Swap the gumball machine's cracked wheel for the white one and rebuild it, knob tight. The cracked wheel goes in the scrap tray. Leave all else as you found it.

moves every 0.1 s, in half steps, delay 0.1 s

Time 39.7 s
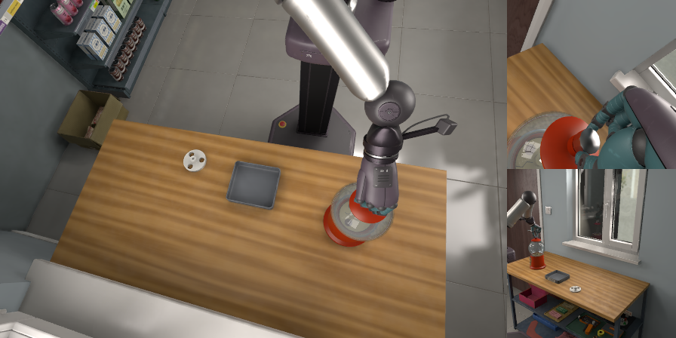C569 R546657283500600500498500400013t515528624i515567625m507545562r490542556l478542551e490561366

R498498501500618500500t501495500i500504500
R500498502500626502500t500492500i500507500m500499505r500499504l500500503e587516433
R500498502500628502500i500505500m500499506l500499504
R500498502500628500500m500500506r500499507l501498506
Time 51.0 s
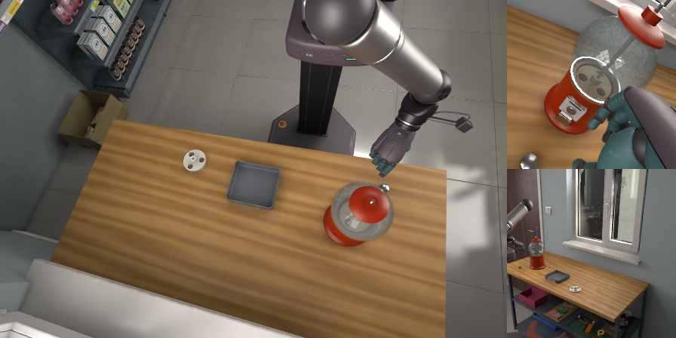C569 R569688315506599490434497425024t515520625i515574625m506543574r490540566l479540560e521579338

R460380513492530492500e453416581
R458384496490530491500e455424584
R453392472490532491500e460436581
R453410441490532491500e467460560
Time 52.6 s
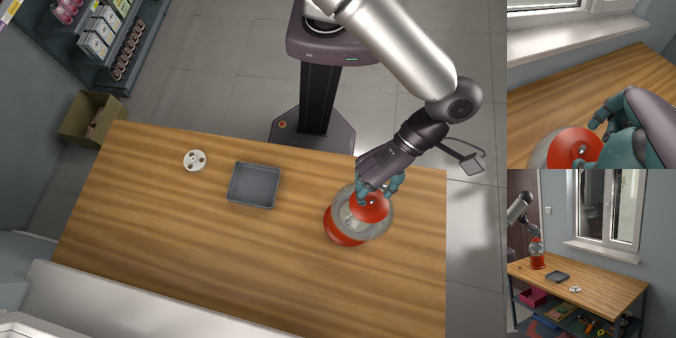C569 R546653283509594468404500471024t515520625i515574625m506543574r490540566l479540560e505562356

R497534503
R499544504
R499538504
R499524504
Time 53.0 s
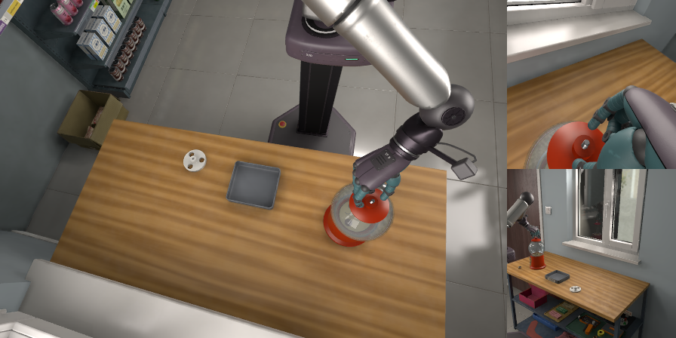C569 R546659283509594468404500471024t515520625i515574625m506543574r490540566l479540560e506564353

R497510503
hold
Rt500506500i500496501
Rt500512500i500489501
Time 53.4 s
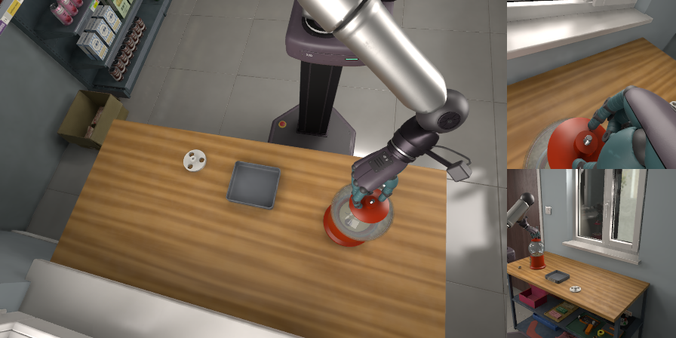C569 R546661283509594468404500471024t515520625i515574625m506543574r490540566l479540560e506566352

R500500502t500512500i500489500
Rt500505499i500494499
Rt500511497i501490497m500500498r500500498l500500498
Rt501516495i502485495m500500497r500500497
Ri502485496m500500497r500500497l501500497
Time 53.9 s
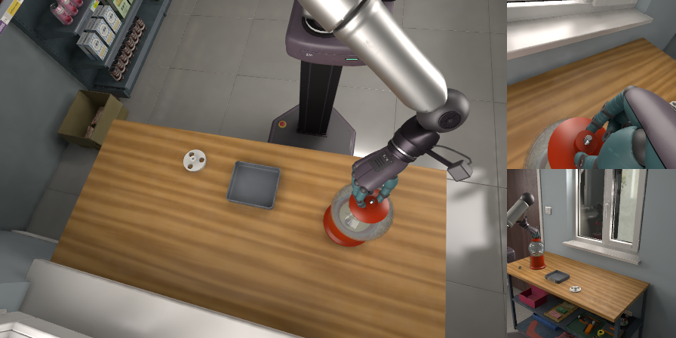C569 R546661283510594468404500471011t515528625i515566626m506543573r490540566l479540559e506566352

Rt501515496i502485496m500500497r500500497
Rm500500497r500500497l501501498
Rm500500497r500500497l500500498
hold
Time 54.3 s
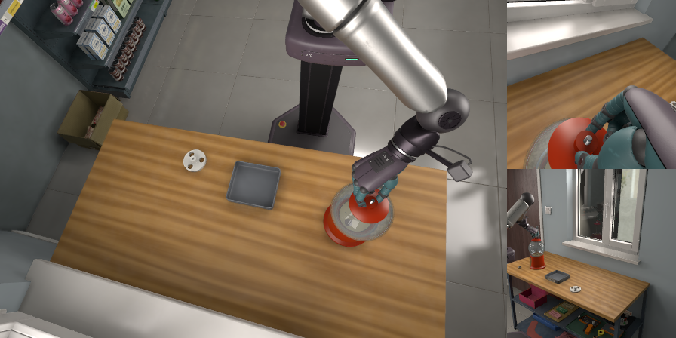C569 R546661283509594468404500471010t515529624i515564625m506543569r490540562l479540556e506566352

Rm500500497r500500497l500500498
R497500503
R497488503m500500497r500501498l500501498
R497474503
R500454502t501513496i502488496m500501498r499501499l500501498e493484519
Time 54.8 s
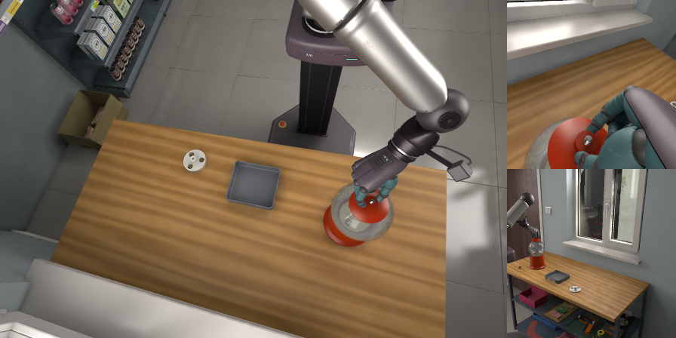C569 R546661283510594468404500471010t515529624i515564625m507543565r491540558l479540553e506565352

R499438504t500509498i501493498r499501499
R505426503t500508498
R517422504500498500500t500509498i501491498r500502499
R555440510500494500500t501511497i502489497
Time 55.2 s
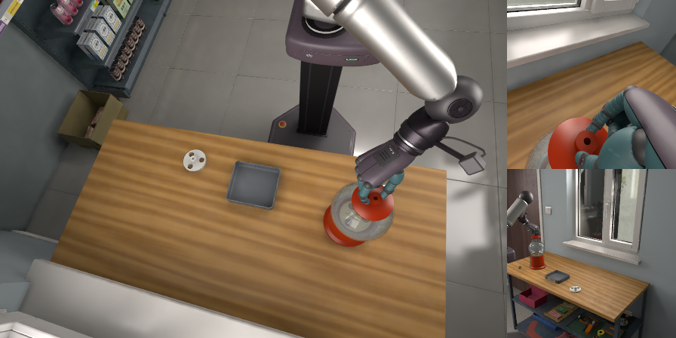C569 R547651283509594468404500471011t515529624i515565625m507544563r490541557l478541551e505561356

R591466514500490500500t501512497i502488497
R616490516500488500500t501514496i502486496m500501500
R620510515500486500500t502515496i502485496
R608538514500486500500
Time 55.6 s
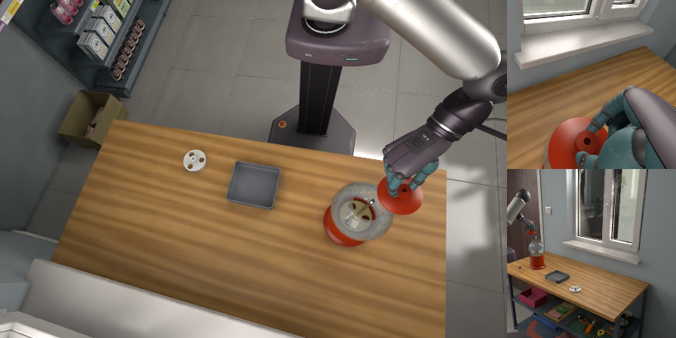C569 R561643285511594469406500466011t515529624i515565625m507545563r490543556l478541551e512560356

R591568514500486500500e553550443
R565596512500486498500
R545612509499486498500
R532618506499486498500
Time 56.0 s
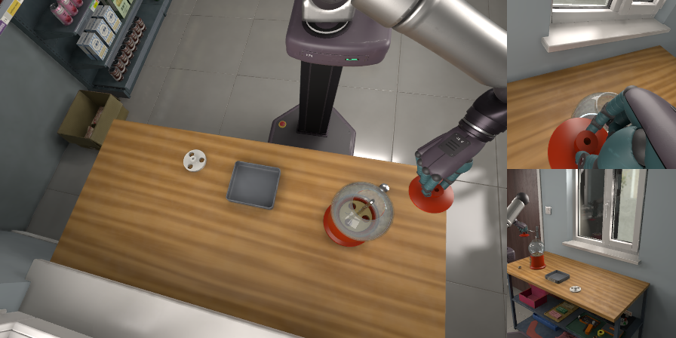C569 R579655287513595470409500458011t515529624i515565626m507545563r490543556l478541551e522568346

R527620507498486500500
R527620507500488500500
R527622507500488500500
R527620507500488500500e537580460
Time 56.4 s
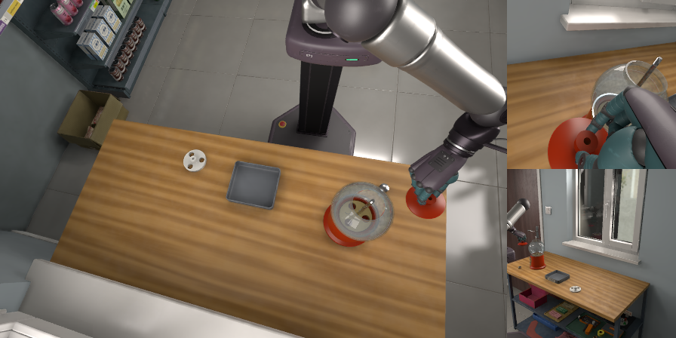C569 R585677288516594471413500450011t515529624i515565626m507545563r490543556l478541551e529580337

R527620507500486500500e536584463
R525620506500486500500e537588468
R523622506500488500500
R517618504498492500500
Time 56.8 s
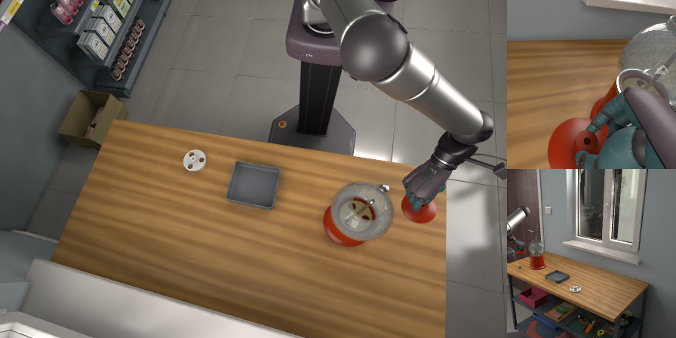C569 R590700288518594473418500443011t515529624i515565626m507545563r490543556l478541551e536595330

R511610505
R505590503
R501568504500498498500
R498546501
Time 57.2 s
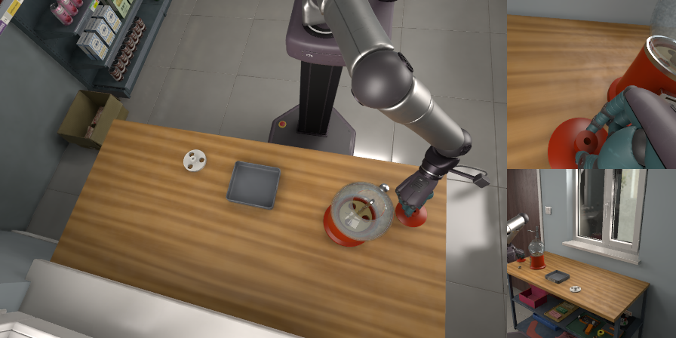C569 R593721289519594473420500440011t515529624i515565626m507545563r490543556l478541551e543610327

R497530503
R499516504
hold
hold
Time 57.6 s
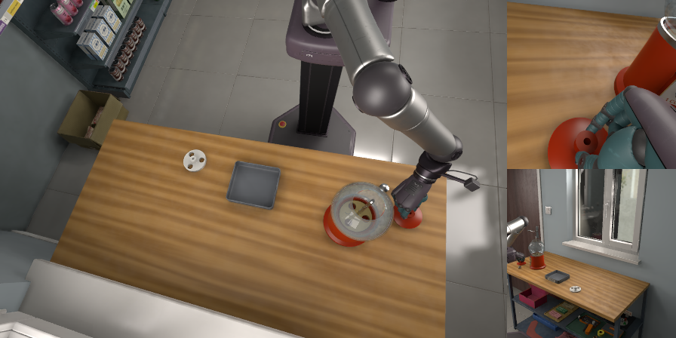C569 R593728289520594473420500440011t515529624i515565626m507545563r490543556l478541551e545615327

R498502501
hold
R500498502500500500500
hold
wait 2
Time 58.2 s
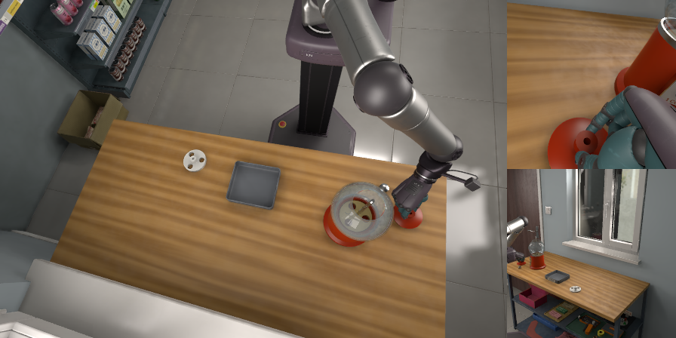C569 R594728289520594473420500440011t515529624i515565626m507545563r490543556l478541551e545615327

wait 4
Rt501514496i502486496
R498500501t500507498i501493498
R498502501t500499500i500501500
Rt500498500i500503500
R498502501t500496500i500504500
Rt500490500i500511500m500499503r500499502l500499501
Rt500489500i500511500m500499506r500497504l501497503
